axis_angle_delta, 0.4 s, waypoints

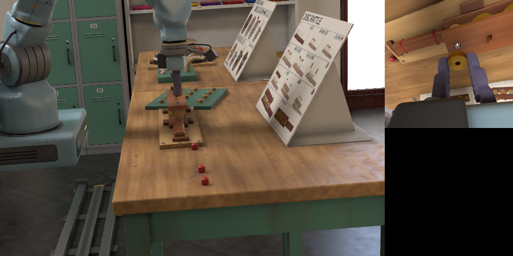R 442 -63 108, 0 -1 -100, 10 99 -1, 23. Base. Camera 386 -1626 405, 5 97 -25, 100 -7 -6

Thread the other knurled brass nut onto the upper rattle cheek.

position: -0.1 0.3 -0.2; rotation: 0.91 0.21 0.36 0.8; gripper: 0.0
base: 0.0 0.0 0.0
